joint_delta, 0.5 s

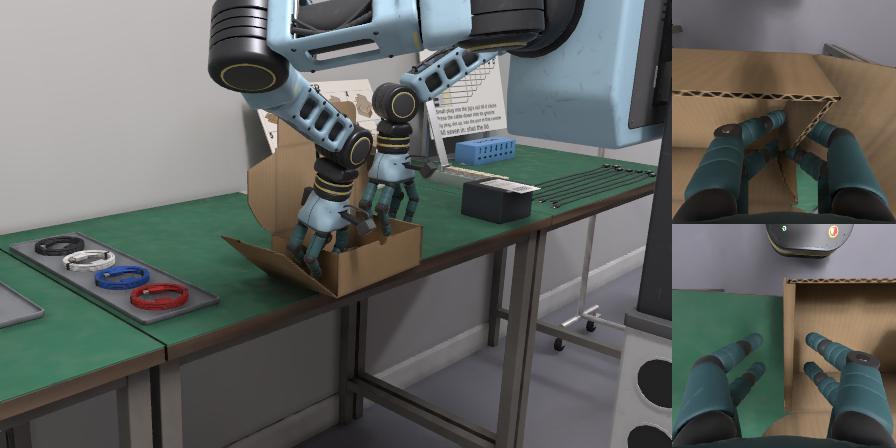R joints 93 23 -124 89 93 -58 -29, 471 -102 64, 0 0 -100, -6 100 0, 44, tips 19 -30 131, 19 30 131, -19 31 131, -19 -29 131. L joints 80 32 -116 103 56 -60 1, 455 108 31, 26 1 -96, -9 100 -2, 0, tips 17 8 128, 19 -5 128, -19 -9 128, -19 4 126. Torso joints 761. Base. Camera -353 907 426, 66 -70 -27, -72 -69 3

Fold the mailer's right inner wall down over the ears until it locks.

R539558517542517465432501t500500500i500500500m500499500r500499500 L498499498496499502499500t501483491i500524485m500529480r500474482 B500500500
